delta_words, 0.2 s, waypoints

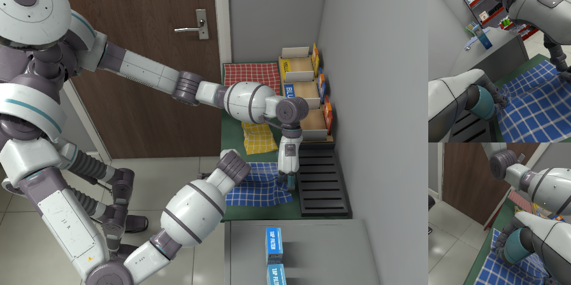R -29 1080 702, 1 100 0, 4 0 100, 0, tips 20 52 151, 29 69 155, 5 73 152. L 160 1082 689, 1 100 0, 4 0 100, 0, tips 17 -57 150, 35 -60 154, 6 -80 152. Base. Camera 1125, -6 78 62, 100 8 0

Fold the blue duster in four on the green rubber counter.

R up 7 tipaway 0t504516494i500484494m500498499 L up 8t507487495i494514493m500501500 B500500500
